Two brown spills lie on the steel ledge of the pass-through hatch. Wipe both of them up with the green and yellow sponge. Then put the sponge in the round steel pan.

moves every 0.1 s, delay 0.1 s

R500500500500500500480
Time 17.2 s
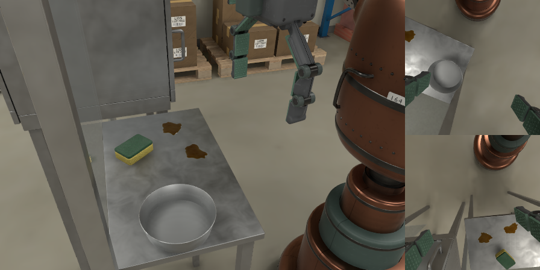C536 R535572496500600500543500410138e571525573 L529567361500600500543500410138e610517326

R496504496500502500500 L501500499
R488510490500505501500
R477519481499509502500 L502500497
R467527473499513503500 L502500495
R461533469499516504500 L503500493
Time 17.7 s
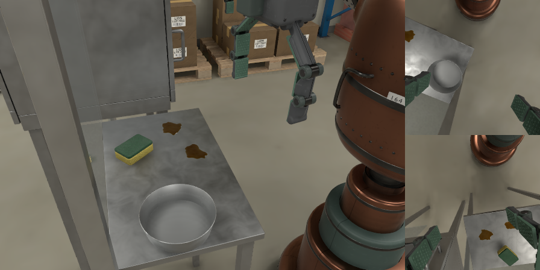C536 R529577492499600500536500407118e569522570 L529568360500600500543500410138e610517326

R458535466499517504500 L504499492
R458536466498517505500 L505500491
R458536465498518505500 L505499490
R458536466498518505500 L505500489
R457536465499518505500 L505499488
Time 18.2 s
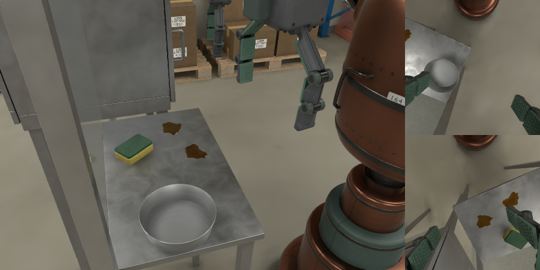C536 R510593476493600500510501400118e555515555 L531567356500600500543500410138e612518323

R457536465499517505500 L506500488
R457536465500517505500e468500451 L506500488
R457536466500517506500e470503449 L507500488
R457536466500518506500e471508447 L506500488
R458536466500518505500e473513446 L506500488
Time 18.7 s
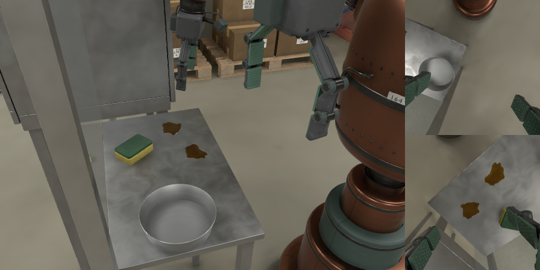C536 R491609461487599503482501402118e540514532 L534567351500600500543500410138e616518320

R458536465500517505500 L506500488
R457536466501517505500 L505499489
R457535465501517505500 L505499490
R458534466501517505500 L504499492
R459534467501517505500 L504500493
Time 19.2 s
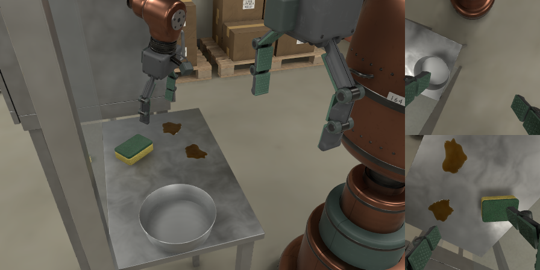C536 R471626445484598510456501410118e528523506 L536567346500600500543500410138e619519318

R465530472501515505500 L503500495
R473523478501511504500 L503500496
R483514486500507503500
hold
R497501498
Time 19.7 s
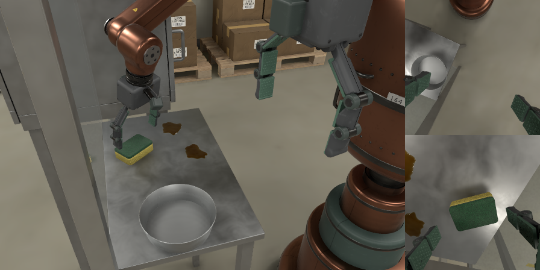C536 R459637434482597515439501420118e524539486 L537568344500600500543500410138e620519316

hold
hold
hold
hold
R497513503
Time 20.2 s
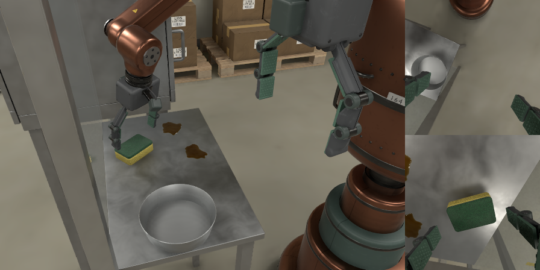C536 R458637434481597514439500420118e523539485 L537568344500600500543500410138e620519317

R494526505
R493534507
R493529505500500500464e497518494
R497519503 L500499500
R499509501
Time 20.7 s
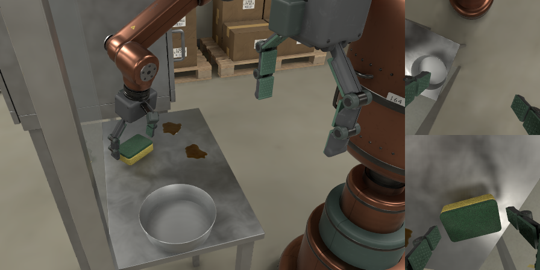C536 R456648436481597515439500421118e522547484 L537568344500600500543500410138e620519317

R500502501
hold
hold
hold
hold
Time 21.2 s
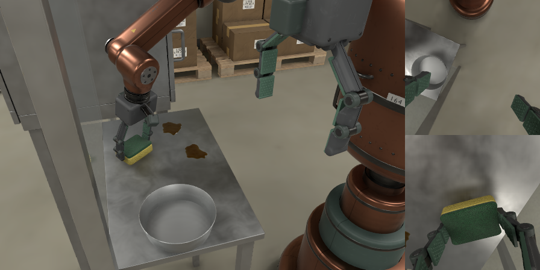C536 R455650436481597514439500421083e522548483 L537567344500600500543500410138e620519317

hold
hold
R503493506500501500500
R506486513500502500500
R510484525500504500500
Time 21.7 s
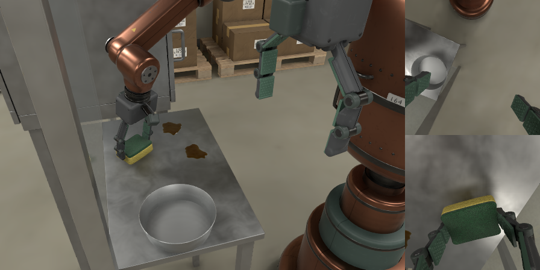C536 R456649437481597515439500421083e522547484 L537568344500600500543500410138e620519317

R515487535500506500500e501481537
R518494545500508500500e502484545
R520497550500509500500e504483545
R521500553500510499500e506487547
R522499552500510499500e507492548
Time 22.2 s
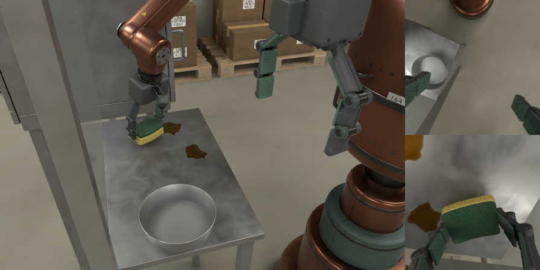C536 R462645453481597516432499427083e523538500 L537567344500600500543500410138e620519317

R521499550500509499500
R520500547501508499500
R516500538501507499500
R512500527501505499500
R506499515500503500500
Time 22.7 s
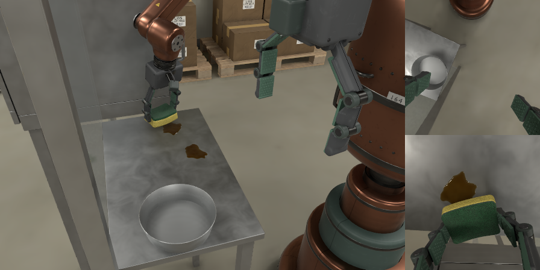C536 R471645476484597519422500438083e527534520 L537567344500600500543500410138e620519317

hold
hold
R501500499501500499500
hold
hold
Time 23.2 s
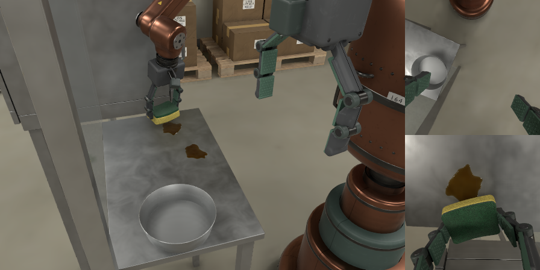C536 R472644479485597519421500439083e528533523 L537567344500600500543500410138e620519317

R500499500
R500502500
R501511498
R504518494
R510517487
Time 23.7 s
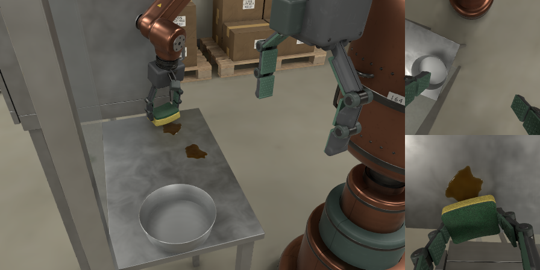C536 R473646478486597519421500439083e528534522 L537567344500600500543500410138e620519317

R516510480
R521504473
R524502469e497495481
R525502467e497494478
R526502466e497495477
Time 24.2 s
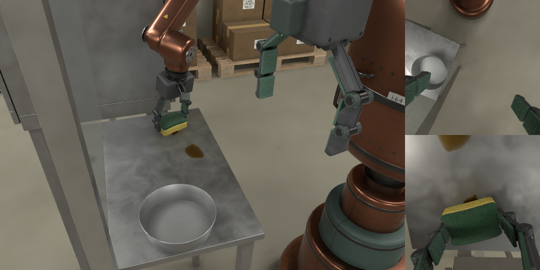C536 R480650468485597520421500439083e526535516 L537567344500600500543500410138e620519317

R526501463e497497475
R526501461e497498472
R525501459e497499470
R524501459e498498468
R523501460e498502469
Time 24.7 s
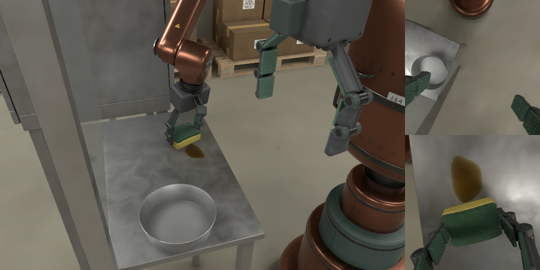C536 R491650451485597520421500439083e525533504 L537567344500600500543500410138e620519317

R521501462499500500500e499502470
R520501462
R519501464
R518502467
R515501474
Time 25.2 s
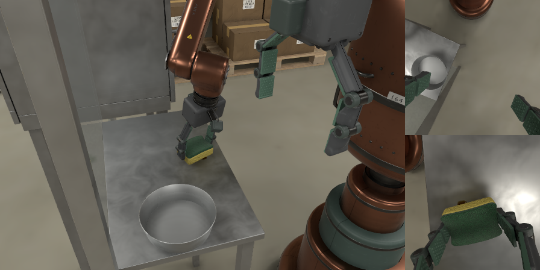C536 R500650434485597519421500439083e525533490 L537567344500600500543500410138e620519317

R509501484
R504501493
hold
hold
hold
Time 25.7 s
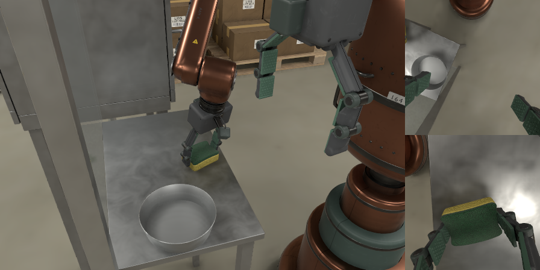C536 R503650429485597519421500439083e525534484 L537567344500600500543500410138e620519317

R499492492500497500500
R497481484500494500500
R494467473500490500500
R492459466500486500500
R490461457500483500500e508488479
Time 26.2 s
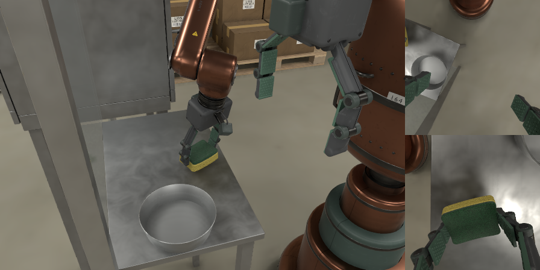C536 R502643422483597518426500432083e526532483 L537567344500600500543500410138e620519317

R490470451500480500500e507497470
R489483446500479500500e506507465
R488493445500478500500e506513464
R488499446499478500500
R488500446499478501500
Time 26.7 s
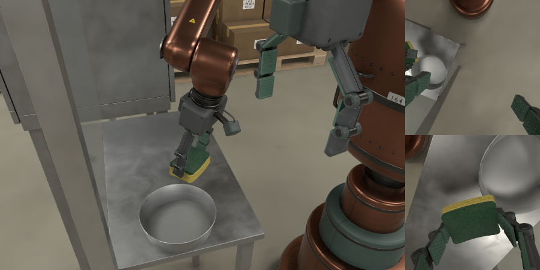C536 R497632399479597512452501412083e529532470 L537567344500600500543500410138e620519317

R488500446499478501500
R488500447499479501500
R490501456499482501500
R492500466499486501500
R495501481499491501500
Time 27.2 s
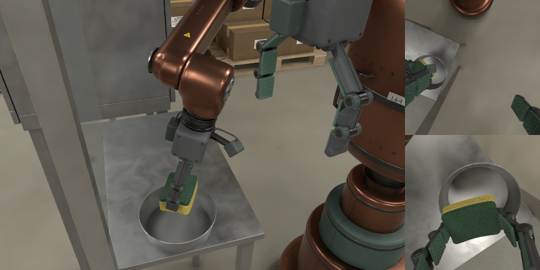C536 R492632376477597505482501402083e533542453 L537568343500600500543500410138e620519317

R498500492
hold
hold
hold
R500510500
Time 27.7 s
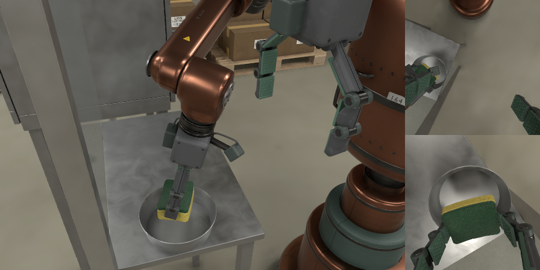C536 R491633372476597503487500401083e535545450 L537567344500600500543500410138e620519317

R500521500
R501532501
R500535500
R500531500
R500524500
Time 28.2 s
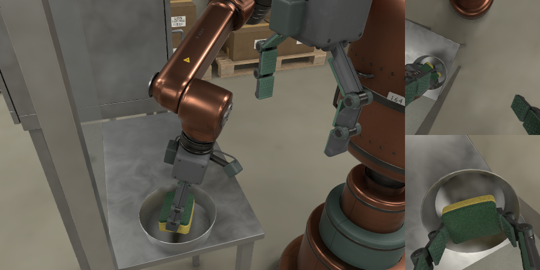C536 R491644372476597503487500401083e535550448 L537568344500600500543500410138e620519317

R501513500
hold
hold
hold
R500500501500500500519
